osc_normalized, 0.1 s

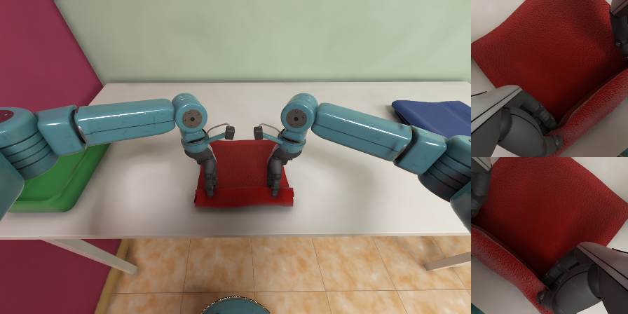R 426 -105 842, -74 9 -67, 67 0 -74, 2, tips 16 40 123, 21 57 124, 4 57 124. L 427 67 841, -74 -9 -67, -67 0 74, 4, tips 15 -38 123, 20 -57 124, 4 -58 125. Base. Head 0 50. Camera 172 0 1292, 64 0 -77, 0 -100 0

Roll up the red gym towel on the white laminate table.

[0.014, 0.000, -0.010, 0.001, -0.022, 0.000, 1.00, 0.000, 0.000, 0.000, 0.000, 0.000, 0.000, 0.000, 0.000, 0.000, 0.014, 0.003, -0.003, 0.000, -0.015, 0.001, 1.00, 0.000, 0.000, 0.000, 0.000, 0.000, 0.000, 0.000, 0.000, 0.000, 0.000, 0.000, 0.000, 0.000, 0.000]
